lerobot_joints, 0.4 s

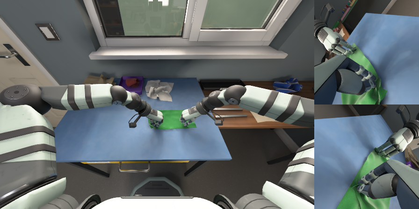R joints 121 53 56 113 41 -31 -110, 423 -155 838, -1 -1 -100, 0 100 -1, 0, tips 12 34 105, 17 44 106, 3 45 107, -10 38 102. L joints 113 31 67 112 34 -17 -89, 415 3 837, 0 0 -100, -1 100 0, 0, tips 12 -34 104, 19 -42 106, 4 -43 106, -11 -38 103. Torso joints 597. Base. Head 0 49. Camera 133 -1 1328, 66 0 -75, 0 -100 0
{"right_j1.pos": 121.5, "right_j2.pos": 53.0, "right_j3.pos": 56.5, "right_j4.pos": 113.3, "right_j5.pos": 40.5, "right_j6.pos": -31.1, "right_j7.pos": -109.6, "right_grip.pos": 0, "right_thumb_x.pos": 11.5, "right_thumb_y.pos": 33.6, "right_thumb_z.pos": 104.8, "right_index_x.pos": 17.4, "right_index_y.pos": 44.1, "right_index_z.pos": 106.0, "right_middle_x.pos": 2.7, "right_middle_y.pos": 45.1, "right_middle_z.pos": 106.6, "right_ring_x.pos": -10.4, "right_ring_y.pos": 38.0, "right_ring_z.pos": 102.3, "left_j1.pos": 113.2, "left_j2.pos": 31.2, "left_j3.pos": 67.2, "left_j4.pos": 112.4, "left_j5.pos": 34.3, "left_j6.pos": -17.3, "left_j7.pos": -89.5, "left_grip.pos": 0, "left_thumb_x.pos": 12.1, "left_thumb_y.pos": -33.8, "left_thumb_z.pos": 104.5, "left_index_x.pos": 18.6, "left_index_y.pos": -42.2, "left_index_z.pos": 105.6, "left_middle_x.pos": 3.6, "left_middle_y.pos": -42.6, "left_middle_z.pos": 106.3, "left_ring_x.pos": -10.5, "left_ring_y.pos": -38.2, "left_ring_z.pos": 102.6, "t1.pos": 597.4, "forward.pos": 0.0, "left.pos": 0.0, "turn_left.pos": 0.0, "pan.pos": 0.0, "tilt.pos": 48.7}

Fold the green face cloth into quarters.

{"right_j1.pos": 121.8, "right_j2.pos": 53.6, "right_j3.pos": 56.0, "right_j4.pos": 113.2, "right_j5.pos": 40.8, "right_j6.pos": -31.4, "right_j7.pos": -110.4, "right_grip.pos": 45, "right_thumb_x.pos": 12.7, "right_thumb_y.pos": 13.0, "right_thumb_z.pos": 104.5, "right_index_x.pos": 17.6, "right_index_y.pos": 64.8, "right_index_z.pos": 105.1, "right_middle_x.pos": 3.0, "right_middle_y.pos": 63.9, "right_middle_z.pos": 105.3, "right_ring_x.pos": -11.6, "right_ring_y.pos": 64.3, "right_ring_z.pos": 102.5, "left_j1.pos": 113.4, "left_j2.pos": 32.0, "left_j3.pos": 66.9, "left_j4.pos": 112.8, "left_j5.pos": 34.3, "left_j6.pos": -17.5, "left_j7.pos": -90.0, "left_grip.pos": 46, "left_thumb_x.pos": 12.9, "left_thumb_y.pos": -13.2, "left_thumb_z.pos": 104.6, "left_index_x.pos": 18.0, "left_index_y.pos": -65.2, "left_index_z.pos": 105.8, "left_middle_x.pos": 3.6, "left_middle_y.pos": -65.1, "left_middle_z.pos": 105.8, "left_ring_x.pos": -11.2, "left_ring_y.pos": -64.5, "left_ring_z.pos": 102.5, "t1.pos": 597.5, "forward.pos": 0.0, "left.pos": 0.0, "turn_left.pos": 0.0, "pan.pos": 0.1, "tilt.pos": 48.7}
